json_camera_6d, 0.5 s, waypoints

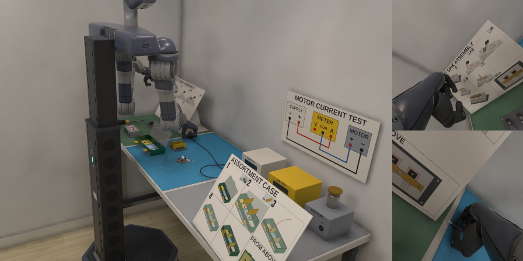R -41 51 2100, -4 93 37, 85 -16 49, 4, tips 17 32 106, 18 59 107, 6 44 74, -10 40 66, -22 39 59. L -269 -285 2198, 6 76 65, -84 39 -38, 12, tips 17 -28 106, 17 -66 108, 6 -43 74, -10 -41 66, -22 -39 59. Base. Camera 811, 4 -93 -36
{"right": {"position": [-0.041, 0.051, 2.100], "rotation": [-0.517, -0.340, 0.786, 0.855, -0.159, 0.494], "gripper": 0.004, "thumb": [0.017, 0.032, 0.106], "index": [0.018, 0.059, 0.107], "middle": [0.006, 0.044, 0.074], "ring": [-0.010, 0.040, 0.066], "little": [-0.022, 0.039, 0.059]}, "left": {"position": [-0.269, -0.285, 2.198], "rotation": [0.538, 0.523, -0.661, -0.841, 0.386, -0.379], "gripper": 0.012, "thumb": [0.017, -0.028, 0.106], "index": [0.017, -0.066, 0.108], "middle": [0.006, -0.043, 0.074], "ring": [-0.010, -0.041, 0.066], "little": [-0.022, -0.039, 0.059]}, "base": [0.000, 0.000, 0.000]}

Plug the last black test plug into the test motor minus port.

{"right": {"position": [-0.041, 0.053, 2.100], "rotation": [-0.517, -0.338, 0.786, 0.855, -0.158, 0.494], "gripper": 0.000, "thumb": [0.019, 0.048, 0.098], "index": [0.021, 0.044, 0.099], "middle": [0.006, 0.044, 0.071], "ring": [-0.010, 0.040, 0.063], "little": [-0.021, 0.039, 0.057]}, "left": {"position": [-0.268, -0.285, 2.199], "rotation": [0.539, 0.523, -0.661, -0.841, 0.387, -0.379], "gripper": 0.013, "thumb": [0.017, -0.027, 0.107], "index": [0.018, -0.067, 0.108], "middle": [0.006, -0.043, 0.075], "ring": [-0.010, -0.040, 0.066], "little": [-0.021, -0.040, 0.059]}, "base": [0.000, 0.000, 0.000]}
